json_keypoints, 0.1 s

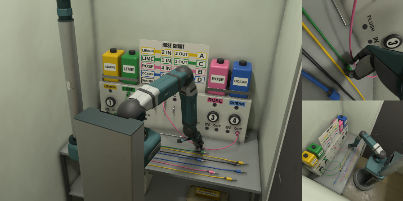R 600 -154 23, 6 -36 -93, 98 18 0, 14, tips 15 26 125, 15 67 126, 7 44 74. Base. Camera -812 -524 1072, 80 40 -45, 45 -89 1
{"arm": {"points": [592.7, -111.0, 134.3, 583.8, -157.2, 22.6, 616.9, -151.0, 22.5], "thumb": [15.3, 26.4, 124.5], "index": [15.4, 66.5, 125.7], "middle": [6.5, 43.6, 74.4]}, "base": [0.0, 0.0, 0.000]}

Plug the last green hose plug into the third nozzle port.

{"arm": {"points": [598.2, -109.6, 130.4, 589.2, -155.9, 18.8, 622.7, -149.7, 18.7], "thumb": [15.3, 26.1, 124.5], "index": [15.3, 66.8, 125.7], "middle": [6.5, 43.5, 74.4]}}
